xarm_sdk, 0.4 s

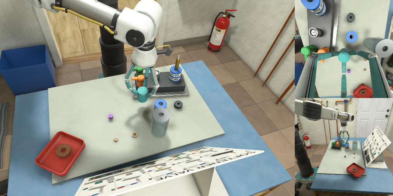R 552 19 907, 0 0 -100, 84 -54 0, 34, tips 0 -23 199, 21 12 199, -21 12 199. Base. Camera 1054 -147 1484, -61 23 -76, 30 95 5
arm.set_servo_cartesian([552.5, 18.6, 906.5, -180.0, 0.2, 57.2])
arm.set_gripper_position(166)
arm.move_thumb(0.0, -23.0, 198.9)
arm.move_index(20.6, 11.5, 198.7)
arm.move_middle(-20.6, 12.1, 198.6)
base.move(0.0, 0.0, 0.0)

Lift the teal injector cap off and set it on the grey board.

arm.set_servo_cartesian([559.3, 12.0, 858.7, -180.0, 0.0, 45.9])
arm.set_gripper_position(96)
arm.move_thumb(0.0, -8.0, 194.6)
arm.move_index(2.1, -0.6, 191.8)
arm.move_middle(-2.3, 0.5, 191.6)
base.move(0.0, -0.1, 0.0)
